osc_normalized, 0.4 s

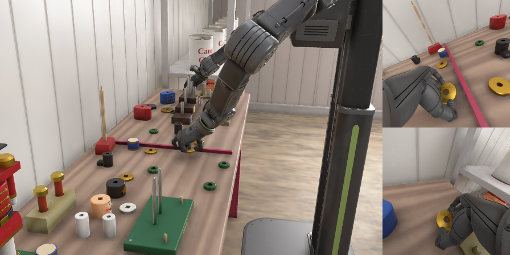R 559 -476 19, 35 22 -91, 53 -85 0, 24, tips 13 14 90, 13 64 91, 5 38 54, -8 35 48, -18 34 44. L 412 211 17, 5 -33 -94, -99 -16 0, 24, tips 14 -14 91, 13 -64 91, 6 -38 54, -9 -35 48, -18 -34 44. Base. Camera 196 1318 507, 17 -92 -34, -98 -19 1

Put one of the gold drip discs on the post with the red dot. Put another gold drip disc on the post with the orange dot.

[-0.104, 0.192, 0.162, -0.003, 0.056, 0.311, 0.76, 0.000, 0.000, 0.000, 0.000, 0.000, 0.000, 0.000, 0.000, 0.000, 0.000, 0.000, 0.000, 0.000, 0.000, 0.000, 0.106, -0.542, 0.222, 0.009, 0.021, -0.159, 0.78, 0.000, 0.000, 0.000, 0.000, 0.000, 0.000, 0.000, 0.000, 0.000, 0.000, 0.000, 0.000, 0.000, 0.000, 0.000, 0.000, 0.000, 0.000]
